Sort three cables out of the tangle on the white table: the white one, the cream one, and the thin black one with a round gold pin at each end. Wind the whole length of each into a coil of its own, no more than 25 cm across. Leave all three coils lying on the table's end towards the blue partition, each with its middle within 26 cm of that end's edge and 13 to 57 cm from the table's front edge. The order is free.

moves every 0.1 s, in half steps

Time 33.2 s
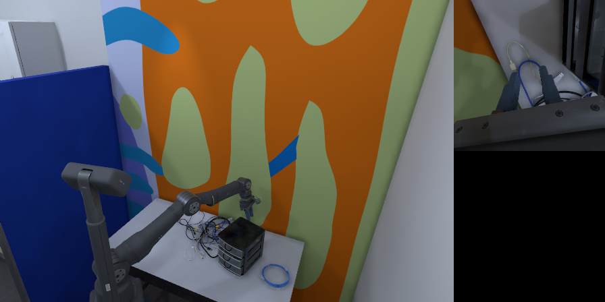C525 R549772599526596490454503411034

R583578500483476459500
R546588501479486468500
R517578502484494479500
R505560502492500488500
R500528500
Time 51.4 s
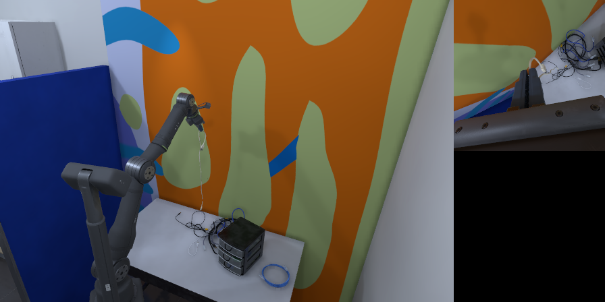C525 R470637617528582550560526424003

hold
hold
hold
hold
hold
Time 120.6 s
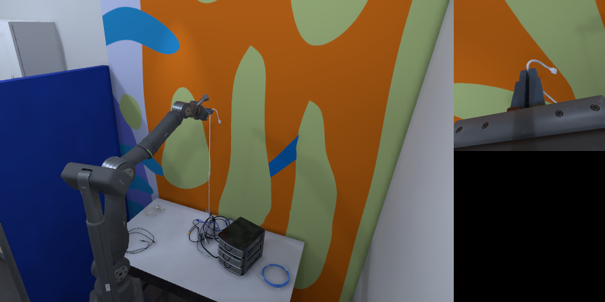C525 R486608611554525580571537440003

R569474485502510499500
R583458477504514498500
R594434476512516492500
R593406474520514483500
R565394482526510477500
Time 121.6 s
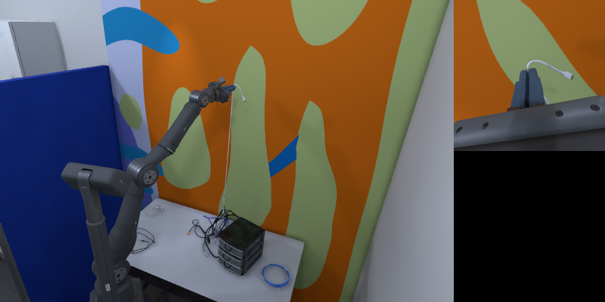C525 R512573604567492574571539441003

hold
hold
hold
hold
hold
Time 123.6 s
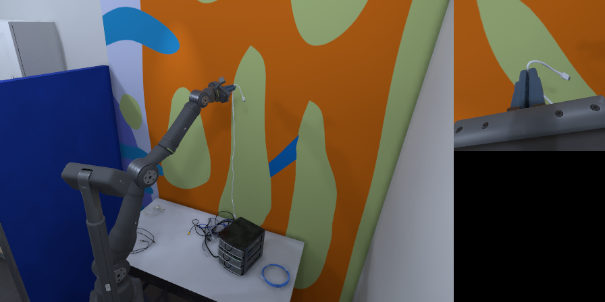C525 R512574604567492574571539441003

hold
hold
hold
hold
hold
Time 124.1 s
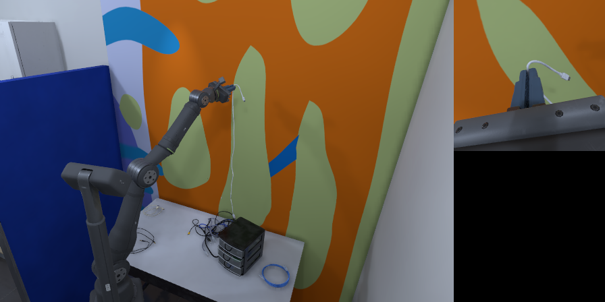C525 R512574604567492574571539441003

hold
hold
hold
hold
hold
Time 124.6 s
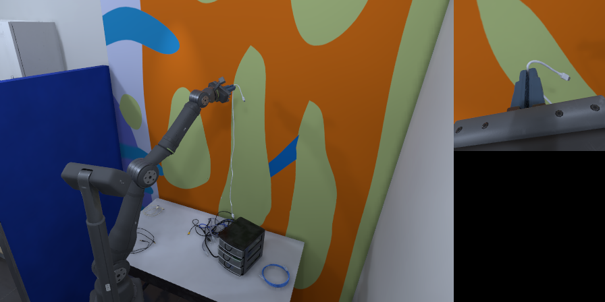C525 R512574604567492574571539441003

hold
hold
hold
hold
hold
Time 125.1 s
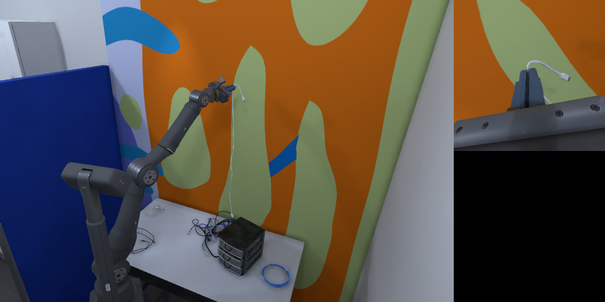C525 R512574604567492574571539441003

hold
hold
hold
hold
hold
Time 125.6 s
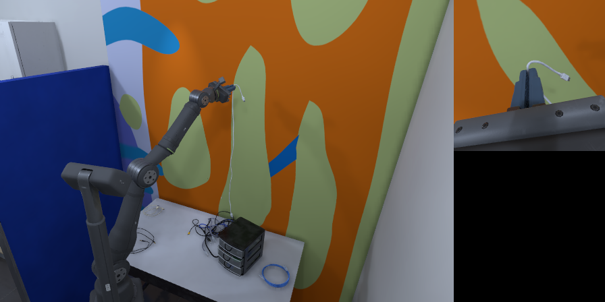C525 R512574604567492574571539441003

hold
hold
hold
hold
hold
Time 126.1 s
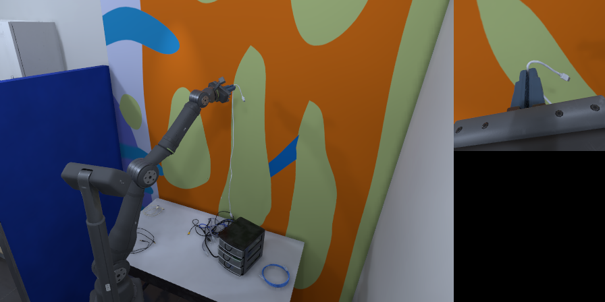C525 R512574604567492574571539441003

hold
hold
hold
hold
hold
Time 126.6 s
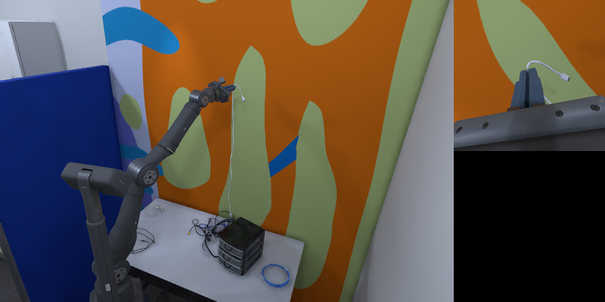C525 R512574604567492574571539441003

hold
hold
hold
hold
hold
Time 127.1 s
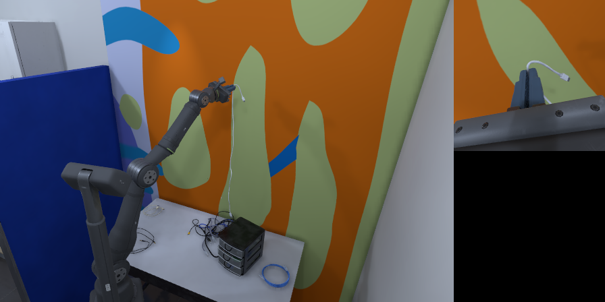C525 R512574604567492574571539441003

hold
R505508497515500519500
R511516494530500545500
R513528491545500569500
R511540490553500585500
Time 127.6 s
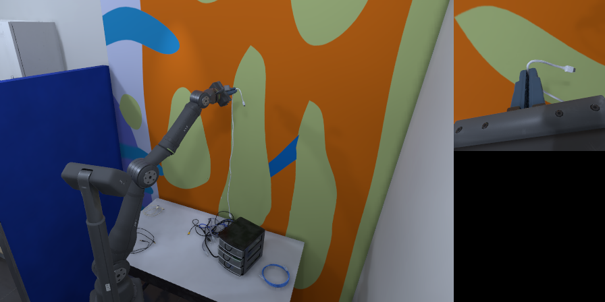C525 R514577603568497573555569452003

R503546492557504597500
R492550497557506601500
R478552505557510601500
R462550509556514604500
R447542516554516600500
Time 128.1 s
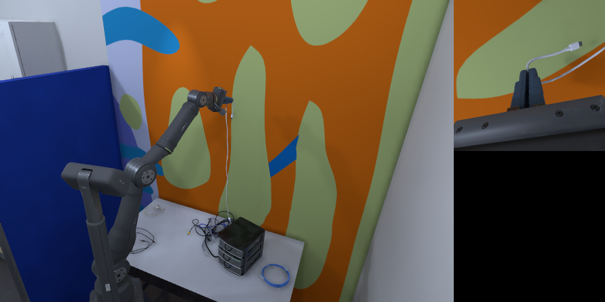C525 R509591603566522572461592507003

R436532520553518598500
R420522528555520598500
R412512534556520595500
R399504539555520593500
R392502545554520596500
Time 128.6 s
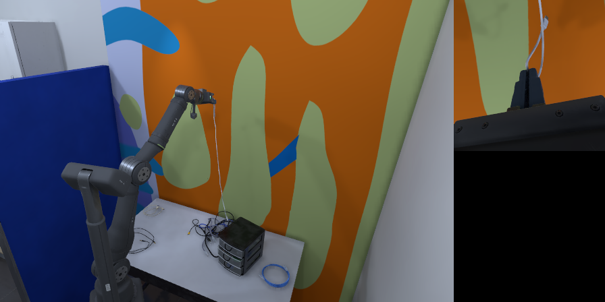C525 R488595611554535576416525548003

R387500547552522595500
R384500549547522595500
R377502550544522597500
R381506548539522597500
R379522549534526600500
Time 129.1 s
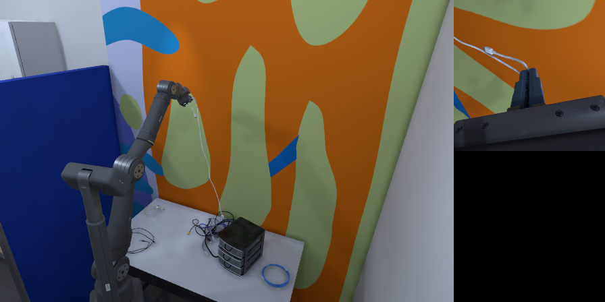C525 R453596626535541584456428554003

R387540547525528600500
R391554550517530602500
R399558548512534602500
R408554548511540600500
R416544546512544597500
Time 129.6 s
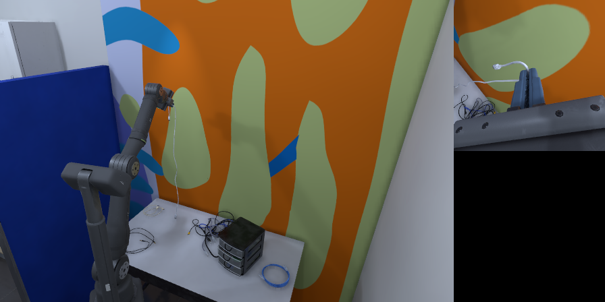C525 R426610639519553583549422539003

R426540545511546596500
R434536539509544588500
R437536535504530563500
R434534530500514538500
R434526525498502519500
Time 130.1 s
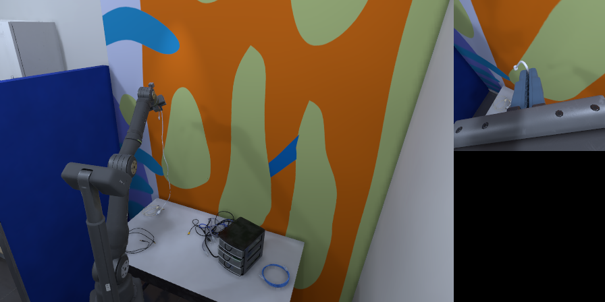C525 R409619648509557582591463516003

R435518522499494507500
R442510519503490501500
R449500515504492500500
R459498512504494500500
R465500511504494500500
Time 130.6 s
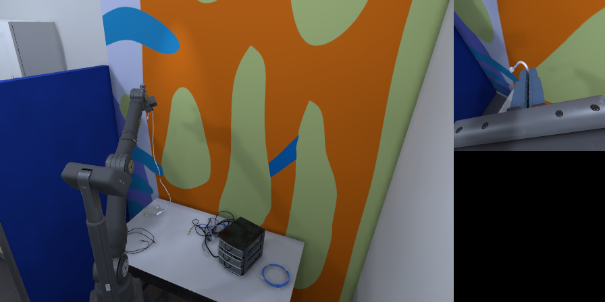C525 R394622654502555583591465521003

R471500508503494501500
R479502507500496500500
R484500504
R489498501502498499500
R495500503503498501500
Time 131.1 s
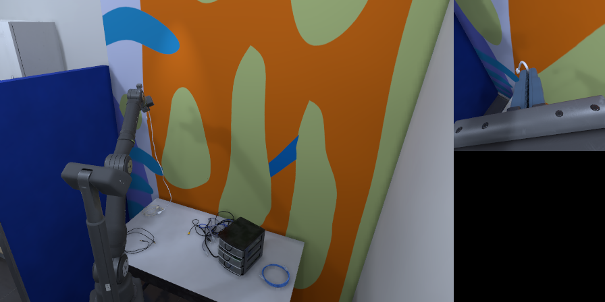C525 R389622655500554584591464523003

R497498499503500501500
R498500501502500499500
hold
hold
hold
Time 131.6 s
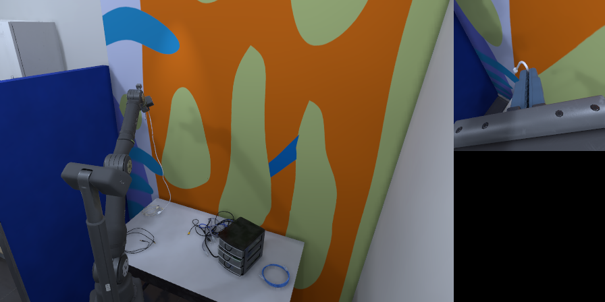C525 R388622655500553585591464523003

hold
hold
hold
hold
hold
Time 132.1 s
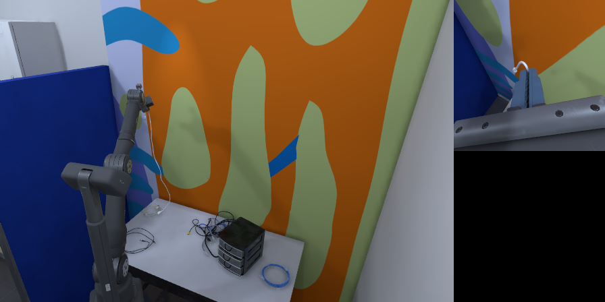C525 R388621655500553585591464523003

hold
hold
hold
hold
hold
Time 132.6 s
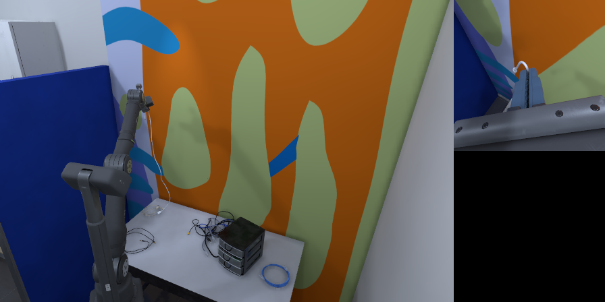C525 R388621655500553585591464523003

hold
hold
hold
hold
hold
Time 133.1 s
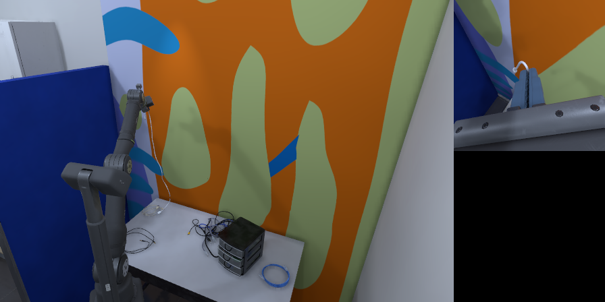C525 R388621655500553585591464523003

hold
hold
hold
hold
hold
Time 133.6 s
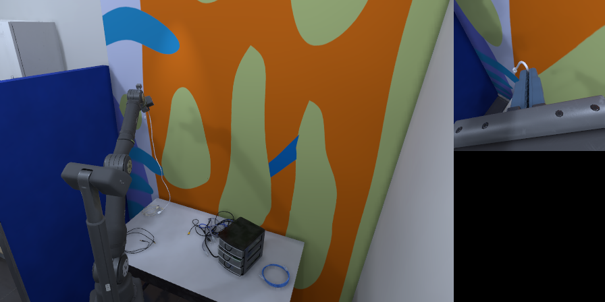C525 R388621655500553585591464523003

hold
hold
hold
hold
hold
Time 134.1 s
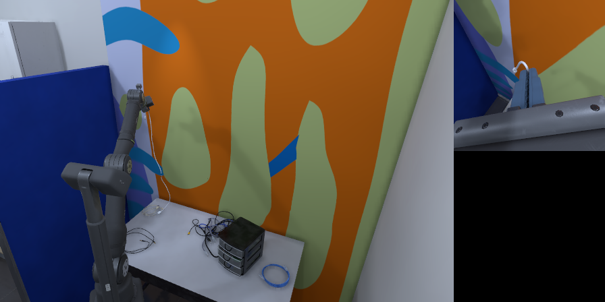C525 R388621655500553585591464523003

R499480498507500501500
R499458498514500502500
R500442496518500500500
R503438494521500501500
R510436488521502501500
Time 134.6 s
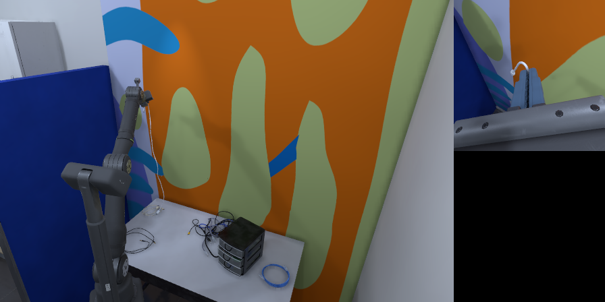C525 R389609654500540591591462517003

R519442484516504501500
R530456480509504500500
R541472474504506500500
R544490477500508500500
R542498476496508500500
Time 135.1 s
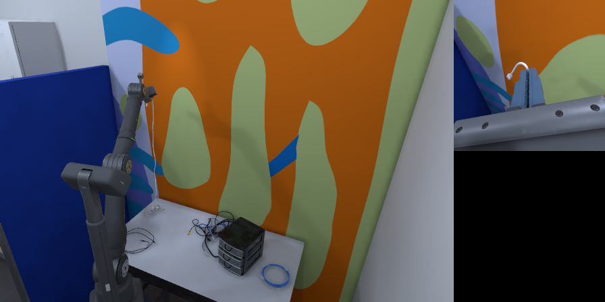C525 R398601648505536593591461510003

R543502478491508500500
R544500477491508500500
R545504479493506499500
R546502476494508501500
R543502475494508501500
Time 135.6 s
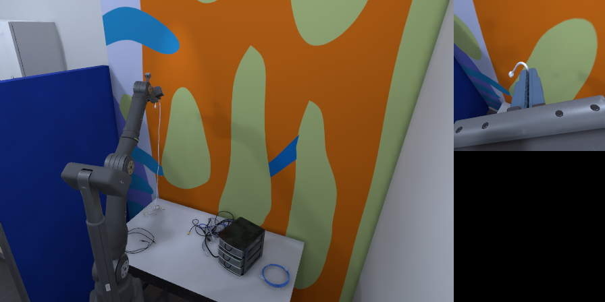C525 R410601641511542590592462506003

R544502477494508501500
R543500475494508501500
R545502474494508501500
R543504475493508499500
R544508477493508499500
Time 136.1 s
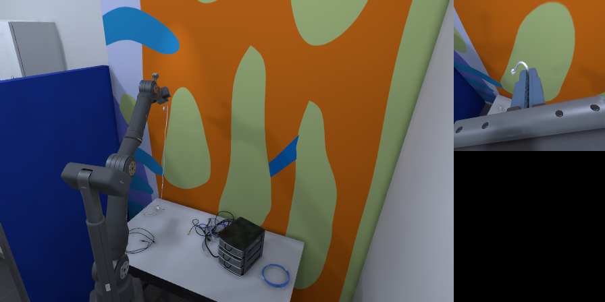C525 R422602635517547586593463502003

R544514480492508502500
R537518481490508503500
R524522490489506501500
R513522495489502501500
R503520501492500502500
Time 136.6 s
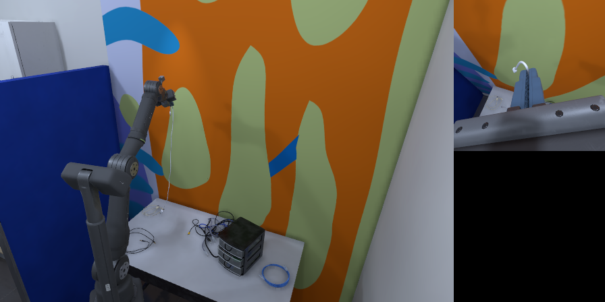C525 R429607631520555581593464501003

R492520506493500504500
R474516516496496502500
R459516526497492499500
R448516529500490500500
R445520533500490500500
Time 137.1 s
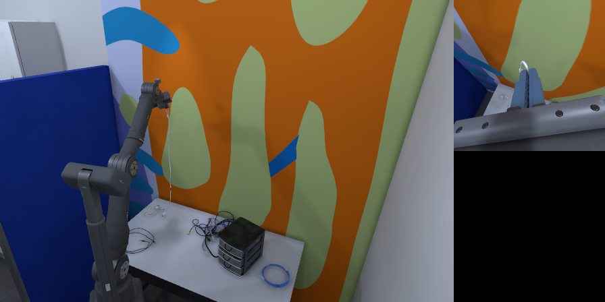C525 R420612637515557581594465507003

R444520531500490500500
R443522534500490500500
R442522532500488500500
R443524534500488500500
R445522533501490502500
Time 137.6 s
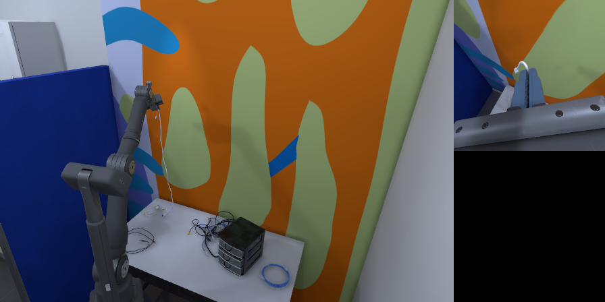C525 R405618646507557582592465516003

R446520530501492502500
R448518529503492501500
R453514527504492500500
R469506518502494499500
R484500508
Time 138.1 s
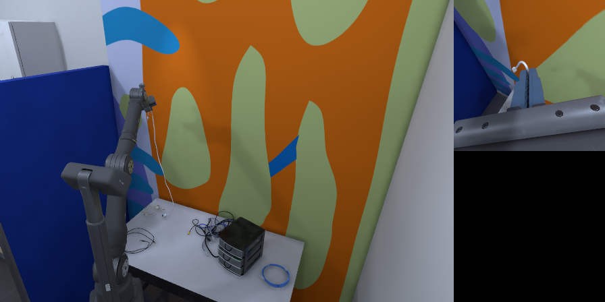C525 R393621653502556583591465521003

hold
hold
hold
hold
hold
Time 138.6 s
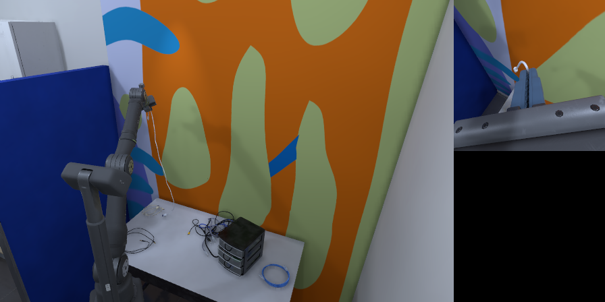C525 R393621653502556583591465522003

hold
hold
hold
hold
hold
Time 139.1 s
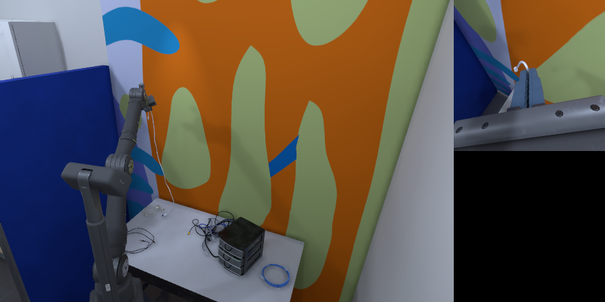C525 R393621653502556583591465522003

hold
hold
hold
hold
hold
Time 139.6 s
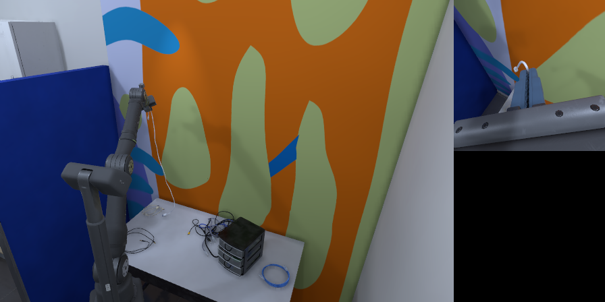C525 R393621653502556583591465522003

hold
hold
hold
hold
hold
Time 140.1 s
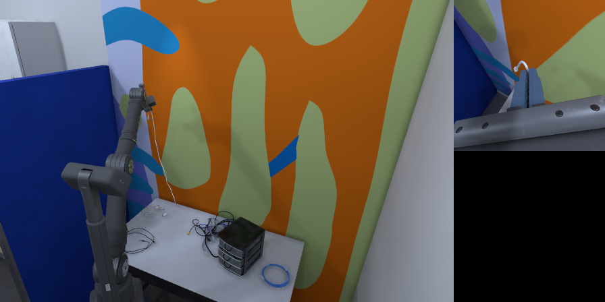C525 R393621653502556583591465522003

hold
hold
hold
hold
hold
